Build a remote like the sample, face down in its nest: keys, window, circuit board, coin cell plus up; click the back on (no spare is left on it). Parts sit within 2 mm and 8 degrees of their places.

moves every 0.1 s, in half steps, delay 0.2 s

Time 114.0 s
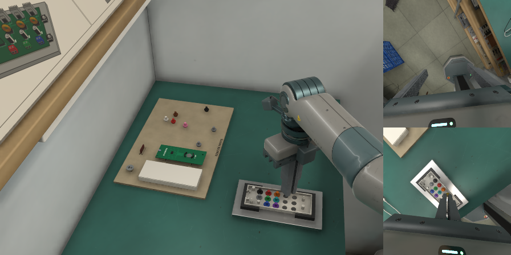C541 R548686408500600500590500544005e578608330 L649619292500600500424500565128e715562240

R500514500
R499512502
R499510502
R501508503
R501506503
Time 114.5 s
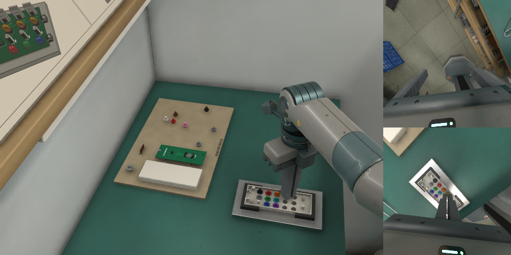C541 R547689407500600500590500544005e579610330 L649619292500600500424500565128e715562240

hold
hold
hold
R501500503499500502510
R501500503499500502505
hold
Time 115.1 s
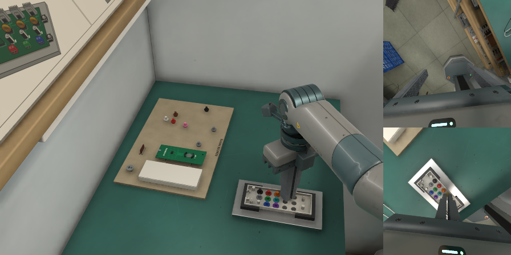C541 R547690407500600500590500544005e579611330 L649619292500600500424500565128e715562240

R502500501500500500500
R500498500
R500484500e500480496
R495468506500502500500
R473460531500506500500
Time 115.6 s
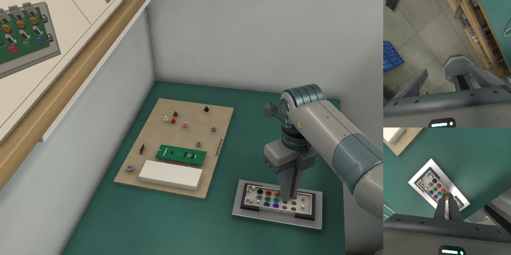C541 R548690407500600500590500544010e579611330 L649619292500600500424500565128e715562240

R446464560500512500500
R421476584500516500500
R408490595500518500510
R404496600500520500500
R403498602500520500500
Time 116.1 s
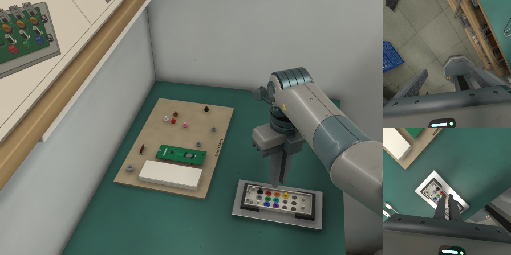C541 R540684415500600500592500539010e568606336 L649619292500600500424500565128e715562240

R404498600501520503500
R404498600501518503500
R404498600501518503500
R404498600501520503500
R404498600501520503500
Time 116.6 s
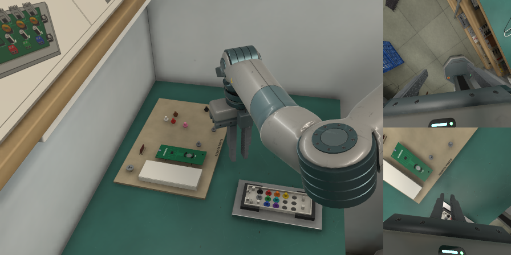C541 R519683436500600500597500525020e546607357 L649619292500600500424500565128e715562240

R404498600501520503500
R402498599501518503500
R403498597501518503500
R403496597501518503500
R406496596501520503500
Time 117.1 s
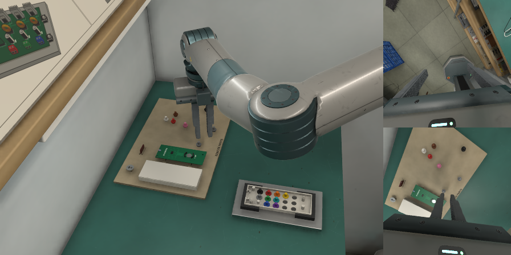C541 R496684460501600500600499510020e530607386 L649619292500600500424500565128e715562240

R413500591501518503500
R423504580501516503500
R440508559500512504500
R458512540500508504500
R477514520
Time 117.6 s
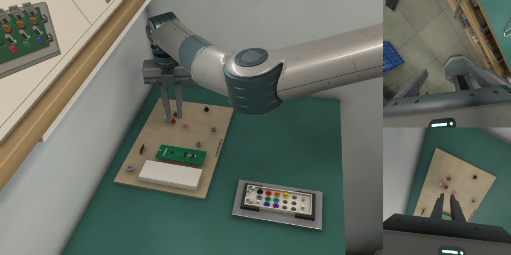C541 R477684480502600500600498497020e524606413 L649619292500600500424500565128e715562240

R489512508501504503500
R497510501
R500506500
hold
hold
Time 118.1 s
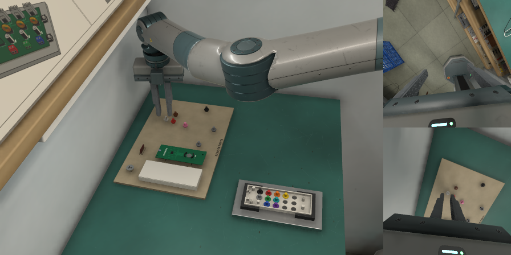C541 R472687484500600500600500493020e524608417 L649619292500600500424500565128e715562240

hold
hold
hold
R503496499
R504494497
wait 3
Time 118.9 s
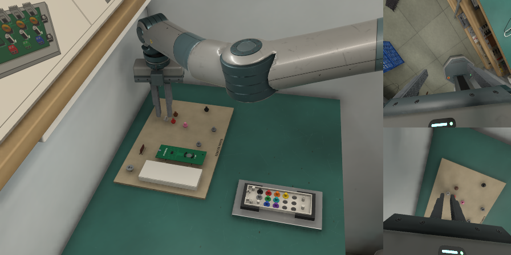C541 R472687483500600500600500493020e524608417 L649619292500600500424500565128e715562240

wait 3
R504508500500500500492
R504518500
R504524500
R504520500
R504514500
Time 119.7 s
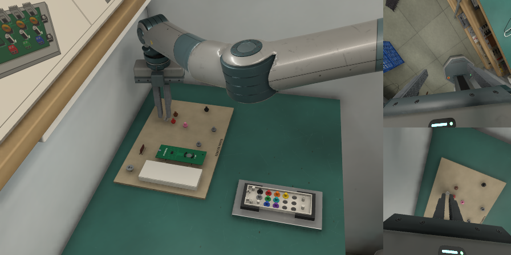C541 R473689483500600500600500493012e524609417 L649619292500600500424500565128e715562240

hold
hold
R502498501
hold
hold
hold
